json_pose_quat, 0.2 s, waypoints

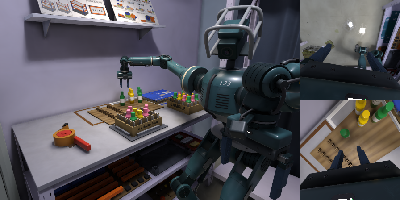R 302 -740 188, -5 -24 -97, -98 19 0, 42. L 426 406 239, 0 0 -100, 0 -100 0, 110. Base. Camera 774 610 512, -44 -85 -29, -89 46 0
{"right": {"position": [0.302, -0.740, 0.188], "rotation": [0.096, 0.633, -0.764, 0.078], "gripper": 0.042}, "left": {"position": [0.426, 0.406, 0.239], "rotation": [0.000, -1.000, -0.001, -0.001], "gripper": 0.110}, "base": [0.000, 0.000, 0.000]}

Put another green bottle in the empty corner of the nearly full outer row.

{"right": {"position": [0.308, -0.794, 0.172], "rotation": [0.115, 0.605, -0.783, 0.092]}}
